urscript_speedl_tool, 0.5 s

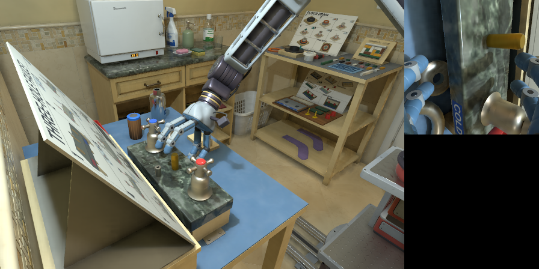R -49 392 535, -47 69 -55, -57 -71 -41, 100, tips 19 -58 147, 18 58 147, -18 58 147, -18 -57 147. Base. Camera 467, 1 52 85, 100 -3 0

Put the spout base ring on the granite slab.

speedl(in_tool([-0.010, 0.007, 0.044, 0.00, 0.01, -0.01]), a=5)
rq_move(53)
set_thumb([0.000, 0.000, 0.000])
set_index([0.000, 0.000, 0.000])
set_middle([0.000, 0.000, 0.000])
set_ring([0.000, 0.000, 0.000])
set_base([0.000, 0.000, 0.000])
